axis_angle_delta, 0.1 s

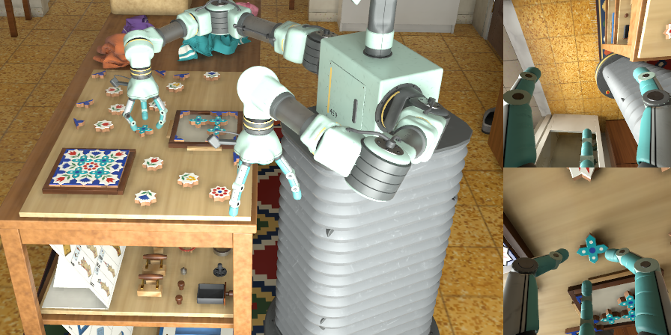R 474 -483 59, -1 1 -100, -96 -29 0, 64, tips 0 -40 147, 34 20 146, -35 20 147. L 425 190 224, 0 0 -100, 0 -100 0, 142, tips 0 82 147, 71 -41 147, -71 -41 147. Base. Camera 916 1225 1018, -35 -76 -54, -91 41 1

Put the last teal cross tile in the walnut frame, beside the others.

right position: 1.7 -1.4 -0.9; rotation: -0.16 -0.10 -0.98 5.1; gripper: 6.4; thumb: 0.0 -0.1 0.0; index: 0.0 0.0 0.0; middle: 0.0 0.0 0.0
left position: 0.0 0.0 0.0; rotation: -0.93 0.37 0.03 0.1
base: 0.0 0.0 0.0
